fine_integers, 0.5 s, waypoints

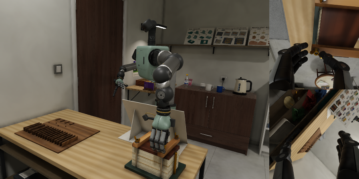R 278 -221 201, 34 76 -56, -31 65 69, 126, tips 0 -76 145, 23 74 147, 0 74 147, -23 74 147. L 338 810 182, 1 4 -100, -80 -60 -3, 33, tips 0 25 144, 23 -25 147, 0 -25 147, -23 -25 146. Base. Camera 714 1488 592, -33 -92 -21, -94 33 4
27825,-22084,20129,-1952,24258,11349,12610,0,-7569,14527,2303,7422,14676,0,7392,14673,-2303,7385,14695,33793,80987,18194,-27734,13870,181,3263,0,2511,14425,2303,-2540,14682,0,-2522,14679,-2303,-2513,14641,0,0,0

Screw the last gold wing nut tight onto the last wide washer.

27826,-22052,20149,-1947,24254,11357,12610,0,-7556,14534,2303,7365,14635,0,7363,14678,-2303,7378,14701,33203,80957,18162,-29624,10389,211,2070,0,1635,14196,2303,-1860,14478,0,-1843,14475,-2303,-1980,14536,1,7,12
